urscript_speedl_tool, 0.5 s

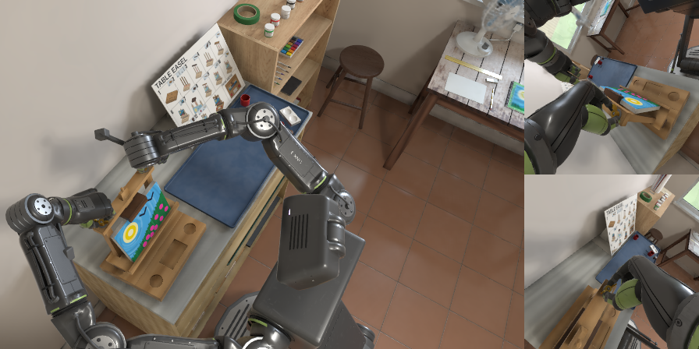R -235 927 602, -26 96 -6, 25 13 96, 5, tips 15 33 124, 16 59 126, 7 45 63, -10 43 56, -22 42 51. L -315 928 429, -12 98 15, -81 -1 -59, 3, tips 16 -34 124, 16 -61 124, 7 -45 63, -11 -43 56, -22 -42 51. Base. Camera 1276, 8 84 54, 100 -10 0

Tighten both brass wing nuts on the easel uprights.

speedl(in_tool([0.008, -0.004, -0.033, 0.26, -0.14, -1.53]), a=5) # right
rq_move(216) # right
set_thumb([-0.002, -0.016, 0.001]) # right
set_index([-0.001, 0.022, 0.001]) # right
set_middle([0.000, -0.002, 0.013]) # right
set_ring([0.000, -0.005, 0.011]) # right
set_little([0.000, -0.004, 0.009]) # right
speedl(in_tool([-0.007, -0.002, -0.034, -0.26, 0.14, -1.49]), a=5) # left
rq_move(221) # left
set_thumb([0.000, 0.019, 0.001]) # left
set_index([0.000, -0.013, 0.001]) # left
set_middle([0.000, 0.003, 0.011]) # left
set_ring([0.001, 0.006, 0.010]) # left
set_little([-0.001, 0.001, 0.007]) # left
set_base([0.000, 0.000, 0.000])
